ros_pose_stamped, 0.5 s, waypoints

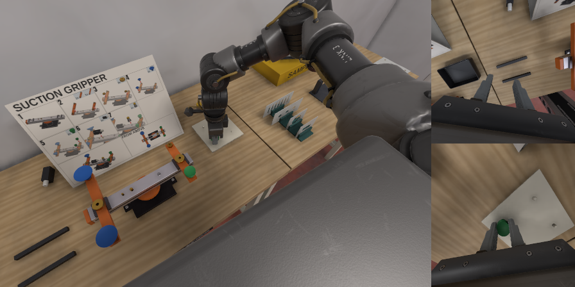R 505 -260 889, 0 0 -100, 91 -42 0, 24. L 460 380 1057, 0 0 -100, -47 -88 0, 43. Base. Head -30 56. Camera 112 -36 1523, 48 -28 -83, -50 -86 0
right_pose: {position: {x: 0.5049, y: -0.2599, z: 0.8888}, orientation: {x: -0.842, y: -0.540, z: 0.000, w: 0.001}}
right_gripper: {position: 0.0235}
left_pose: {position: {x: 0.4602, y: 0.3805, z: 1.0565}, orientation: {x: -0.971, y: 0.241, z: 0.000, w: 0.001}}
left_gripper: {position: 0.0434}
base: {forward: 0.0000, left: 0.0000, turn_left: 0.000}
head: {pan: -0.527, tilt: 0.977}

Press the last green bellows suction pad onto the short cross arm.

right_pose: {position: {x: 0.5048, y: -0.2592, z: 0.9011}, orientation: {x: -0.839, y: -0.544, z: 0.001, w: 0.001}}
right_gripper: {position: 0.0239}
left_pose: {position: {x: 0.4602, y: 0.3807, z: 1.0564}, orientation: {x: -0.971, y: 0.241, z: 0.000, w: 0.001}}
head: {pan: -0.525, tilt: 0.976}
